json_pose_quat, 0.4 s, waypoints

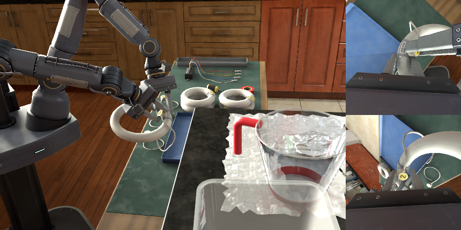R 420 414 190, 3 68 -73, -20 -71 -68, 34. L 398 446 173, 45 -12 -88, -17 -98 5, 33. Camera 1408 -173 824, -73 47 -49, 57 82 -6
{"right": {"position": [0.420, 0.414, 0.190], "rotation": [0.368, -0.924, 0.099, 0.021], "gripper": 0.034}, "left": {"position": [0.398, 0.446, 0.173], "rotation": [0.045, 0.967, -0.079, 0.238], "gripper": 0.033}}

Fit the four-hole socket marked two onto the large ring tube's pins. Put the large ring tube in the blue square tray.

{"right": {"position": [0.419, 0.384, 0.223]}, "left": {"position": [0.400, 0.456, 0.171], "rotation": [0.046, 0.967, -0.079, 0.238], "gripper": 0.000}}
